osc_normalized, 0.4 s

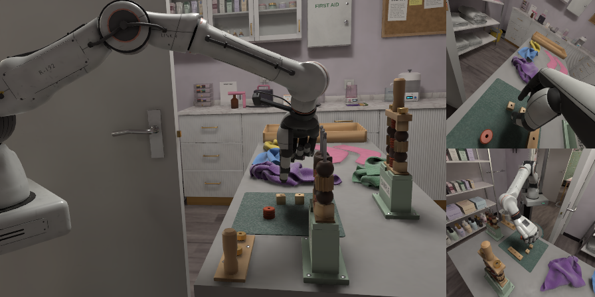R 720 -253 902, -10 11 -99, 77 63 -1, 20, tips 21 37 176, 22 96 178, 9 62 105, -14 57 94, -31 55 84. Base. Camera -71 -904 1187, 65 74 -20, 74 -67 -5

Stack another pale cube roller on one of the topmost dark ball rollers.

[0.073, 0.107, -0.237, -0.001, -0.006, 0.171, 0.71, 0.000, 0.000, 0.000, 0.000, 0.000, 0.000, 0.000, 0.000, 0.000, 0.000, 0.000, 0.000, 0.000, 0.000, 0.000, 0.000, 0.000, 0.000]
